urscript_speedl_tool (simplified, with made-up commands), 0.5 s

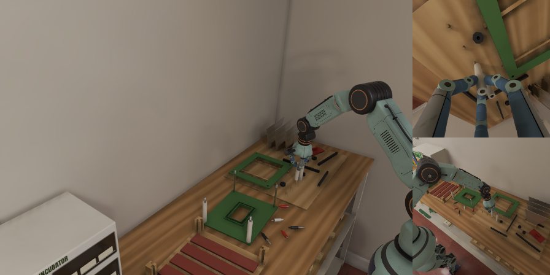R 459 804 1368, 3 97 24, 12 -24 96, 12, tips 0 -15 146, 12 7 146, -12 7 146. Base. Camera 1739, 1 44 90, 100 -2 0

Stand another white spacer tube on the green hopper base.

speedl(in_tool([0.130, -0.032, -0.084, 0.01, 0.04, -0.18]), a=5)
rq_move(255)
set_thumb([0.000, 0.000, 0.000])
set_index([0.000, 0.000, 0.000])
set_middle([0.000, 0.000, 0.000])
set_base([0.000, 0.000, 0.000])
